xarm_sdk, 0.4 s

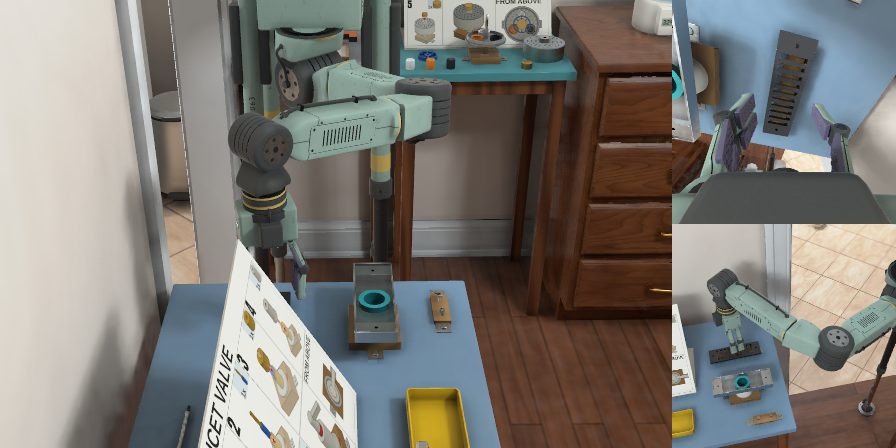R 784 -19 910, 0 1 -100, 31 -95 -1, 72. Base. Camera 1890 156 1674, -86 -6 -51, -6 100 -1
arm.set_servo_cartesian([784.3, -18.6, 909.8, -179.6, -0.1, 18.0])
arm.set_gripper_position(511)
base.move(0.0, 0.0, 0.0)

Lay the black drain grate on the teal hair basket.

arm.set_servo_cartesian([784.9, -21.9, 880.2, -180.1, -0.2, 5.4])
base.move(-0.1, -0.1, 0.0)
